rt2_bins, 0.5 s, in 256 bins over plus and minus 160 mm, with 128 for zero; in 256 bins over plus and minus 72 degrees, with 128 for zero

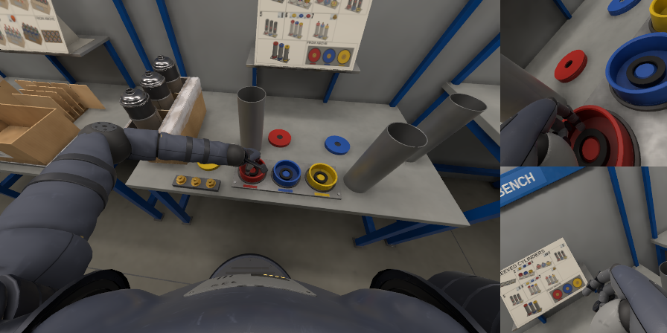R 498 -362 1311, 62 61 -50, 71 -71 0, 38, tips 15 10 125, 15 83 125, 6 44 74, -10 40 66, -22 39 60. L 540 -12 737, 0 0 -100, -87 50 0, 39, tips 15 -9 124, 15 -80 125, 6 -45 63, -10 -42 56, -22 -42 51. Base. Head 0 55. Camera 122 0 1346, 57 0 -82, 0 -100 0

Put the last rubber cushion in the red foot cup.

0 128 128 128 128 128 128 153 128 128 128 128 128 128 128 128 128 128 128 128 128 128 128 128 128 137 128 128 128 153 128 126 128 128 126 128 128 129 134 128 129 133 128 129 132 128 128 128 128 128
